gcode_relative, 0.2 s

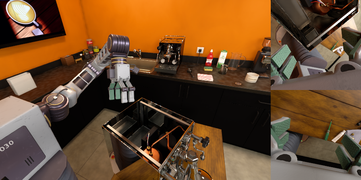R 516 -275 1241, 0 0 -100, 0 -100 0, 112. L 348 352 1318, 19 -42 -88, 81 -44 39, 112. Camera 607 -21 1638, -39 76 -52, 90 42 -5

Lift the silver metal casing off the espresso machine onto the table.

T1 G91 G1 X0.1 Y0.2 Z0.0
T2 G91 G1 X-9.9 Y0.9 Z3.0 A2.5 B0.8 C3.3 S112.0
